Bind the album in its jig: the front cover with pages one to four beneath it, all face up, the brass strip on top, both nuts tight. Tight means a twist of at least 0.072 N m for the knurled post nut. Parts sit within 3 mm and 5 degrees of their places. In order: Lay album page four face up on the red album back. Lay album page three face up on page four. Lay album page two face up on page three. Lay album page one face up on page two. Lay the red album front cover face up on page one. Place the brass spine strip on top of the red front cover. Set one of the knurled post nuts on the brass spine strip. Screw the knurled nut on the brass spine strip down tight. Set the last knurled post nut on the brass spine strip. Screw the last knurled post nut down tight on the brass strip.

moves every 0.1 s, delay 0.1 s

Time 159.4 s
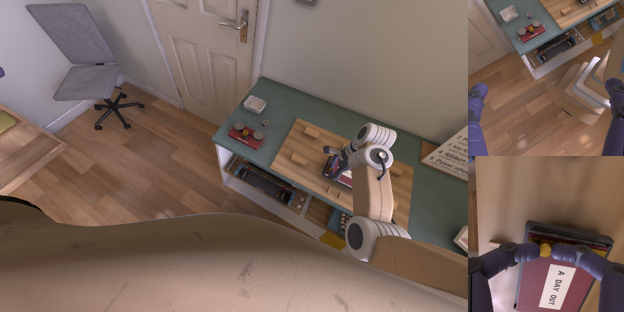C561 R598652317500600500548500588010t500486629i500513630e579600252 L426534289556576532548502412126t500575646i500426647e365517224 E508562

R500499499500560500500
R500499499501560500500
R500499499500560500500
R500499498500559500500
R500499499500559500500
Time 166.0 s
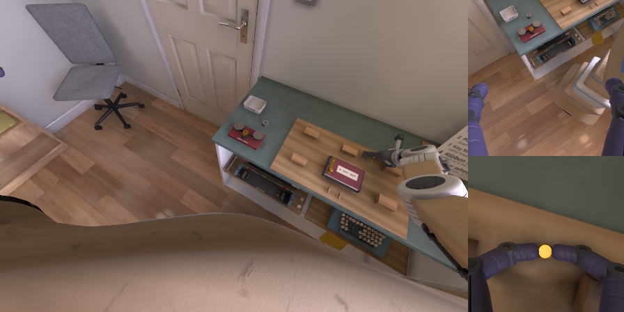C561 R657663338515587548596500471012t500485629i500513630e603582269 L426534289556576532548502412126t500575646i500426647e364517224 E508562

Rt500505498e511499491
Rt500506498i500491496e512497492
R500498499
R500495499e505501495
R500492499
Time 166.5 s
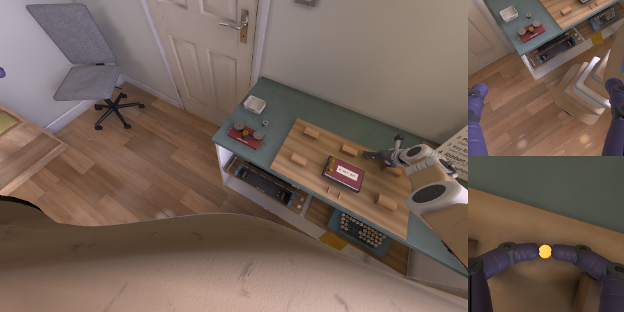C561 R657663338515587548596500471011t500485629i500513630e607583266 L426534289556576532548502412126t500575646i500426647e364517224 E508562

R500490499t500503499i500494498
R499487499501500500500t500502499i500496499
R497478499503500499500
R492471498506501497500i500496498
R485471496510501494500i500495497
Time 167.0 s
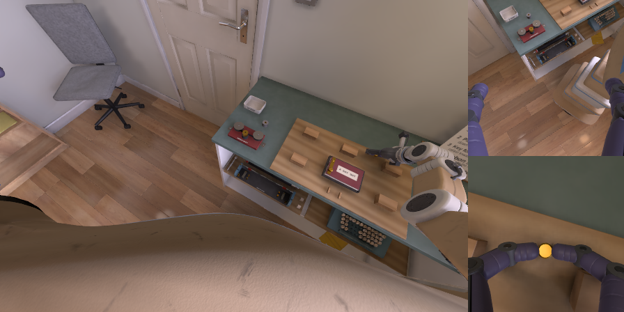C562 R656656338515586549596500471012t500485630i500513631e604587261 L426534289556576532548502412126t500575646i500426647e364517224 E508562

R478475494514501492500t500504498i500494497
R473483493516501492500i500493496
R468490493516502492500t500505497i500492496
R462495492514502493500i500491495
R456498490510502495500t500506497i500490495
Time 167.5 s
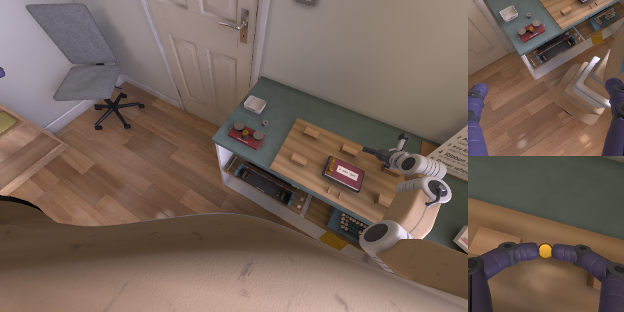C561 R645645336527569567594494468011t500485630i500513630e584601247 L426534289556576532548502412126t500575646i500426647e364517224 E508562

R454499490501502500500
R455499491492502505500
R462499493487501508500
R466500494485501509500
R468501494485501509500
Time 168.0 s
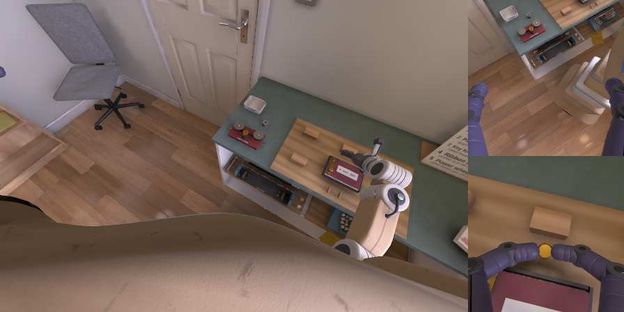C561 R622645331527572564594496465011t500485630i500512630e566604239 L426534289556576532548502412126t500575646i500426647e365517224 E508562

R468504494486502509500
R471509494490501506500
R480510494494501503500
R491506496t500505498i500492497
R497501499499500501500t500503499i500495498
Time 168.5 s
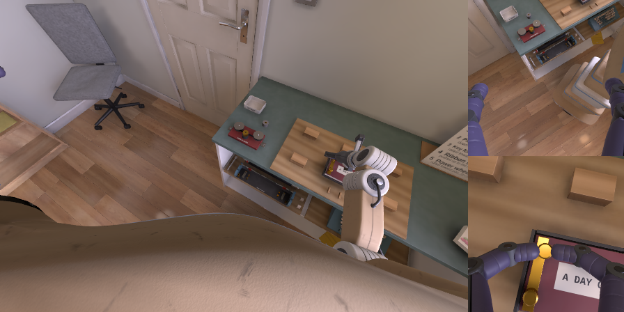C561 R606649328519586547593499463011t500485630i500512630e569604239 L426534289556576532548502412126t500575646i500426647e365517224 E508562

Ri500496498
R501499499
hold
R502501499
R502503500
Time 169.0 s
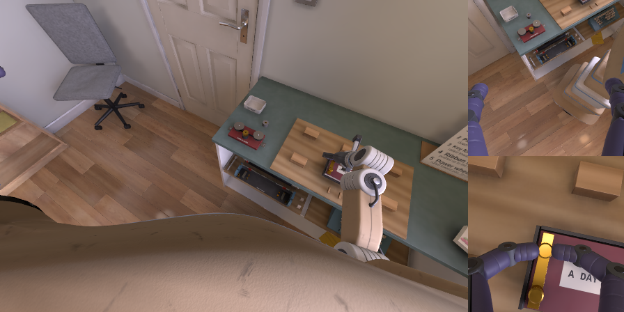C561 R605649328519587546593500463012t500485630i500513631e569604239 L426534289556576532548502412126t500575646i500426647e365517224 E508562

R501503500
R500503499
R500503499
R501502499
Ri500494497
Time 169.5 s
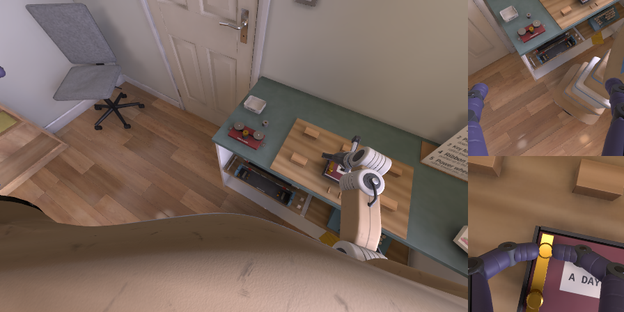C561 R605651328519587546593500463011t500485630i500513630e568604239 L426534289556576532548502412126t500575646i500426647e365517224 E508562

Rt500504498i500493497
Rt500505498i500492497
Rt500505497
Rt500504498i500494498
Rt500501500i500499500
R500500499t500498500i500501500
R500498499t500496500i500504500
R501497498498500501500t500494501i500506500
R501495498490500504500t500495500i500507500
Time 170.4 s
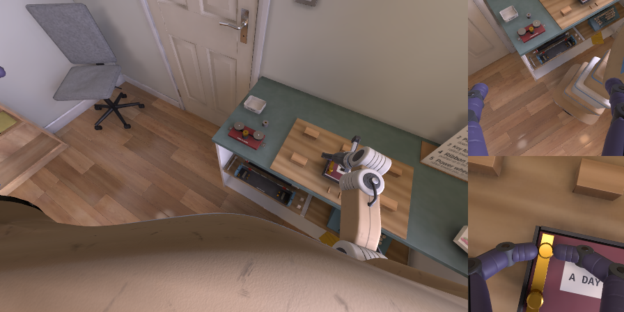C561 R605651328518587546593500463017t500482630i500516630e568604239 L426534289556576532548502412126t500575646i500426647e365517224 E508562

R501493498482500507500t500498500i500504500
R501493499478500509500
R502494500477497509500
R502496501477486507500
R502498501479472505500
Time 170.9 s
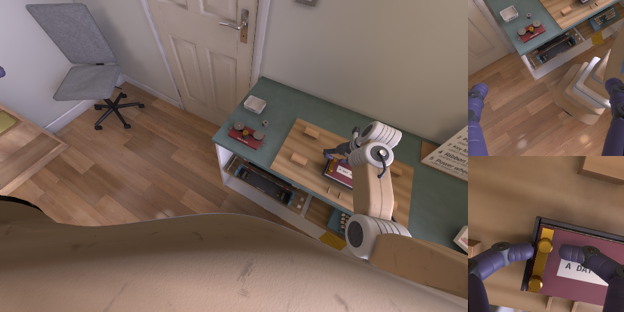C561 R605649327506599514594499467025t500479630i500520630e579600253 L426534289556576532548502412126t500575646i500426647e365517224 E508562

R501499500488458502500
R500499499496448501500
R500500499500444501500
R501500499501443501500
R501500500501442500500
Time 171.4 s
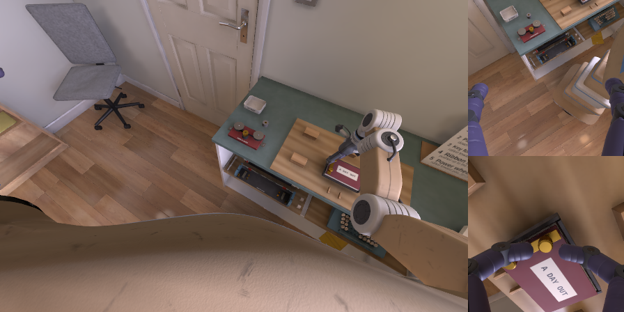C561 R605649327500600500586500551025t500479630i500520630e583595263 L426534289556576532548502412126t500575646i500426647e365517224 E508562

R501499500500443500500
R500499499500444500500
R500499499500443500500
R500500499500443501500
R501499499500442501500e507493510
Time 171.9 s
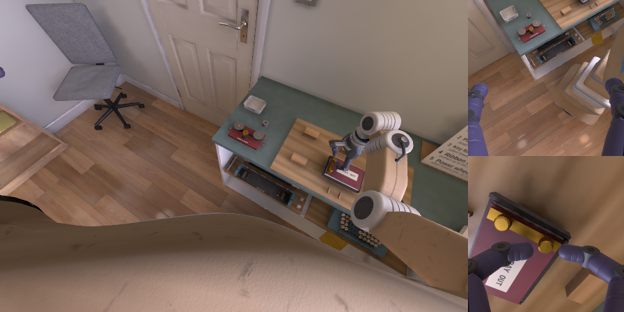C561 R605650327501600500496500600025t500479630i500520630e583594264 L426534289556576532548502412126t500575646i500426647e365517224 E508562

R500500499500442500500
R500499499500442500500
R500499499499443500500
R500499499500443500500
R501499498500443501500
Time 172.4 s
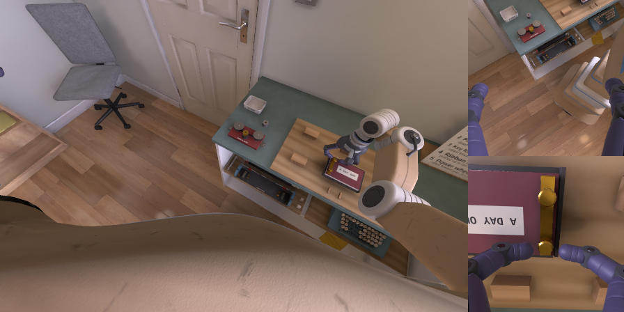C562 R604650327501600500410501544025t500479630i500520630e587590269 L426534289556576532548502412126t500575646i500426647e365517224 E508562

R501499498499443501500e508493505
R501499499500443500500e503498501
R500500498500443500500e501500500
R500499498500443500500e501500500
R501499499500443500500e500500500
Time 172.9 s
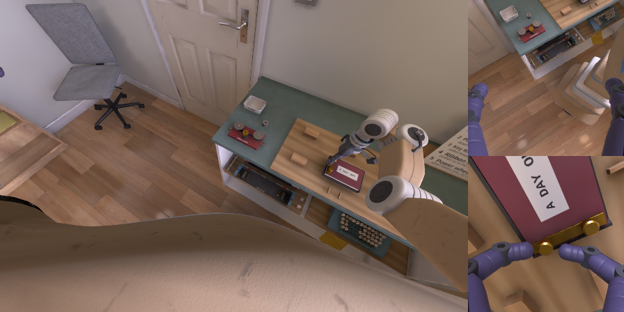C562 R605650327500600500413500451025t500479630i500520630e590588271 L426534289556576532548502412126t500575646i500426647e365517224 E508562

R501499499500443500500e501500499
R501500498500441500500e502499500
R501500498500441500500e505497501
R501501499500449500500t500507500i500495500
R500501499500471500500
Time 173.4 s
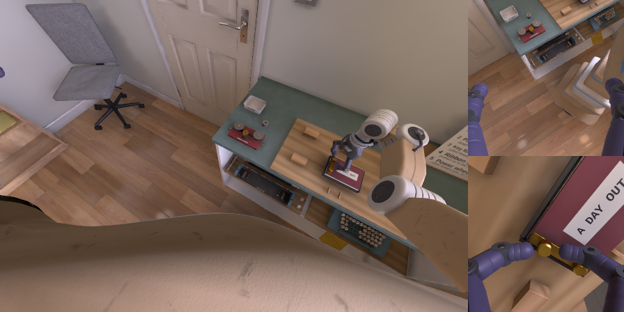C562 R605651327500600500501500400025t500479630i500520630e591587271 L426534289556576532548502412126t500575646i500426647e365517224 E508562

R501501499
Rt500498500i500495500
Ri500495500
Rt500498500i500499500
R500499499t500503499i500496498
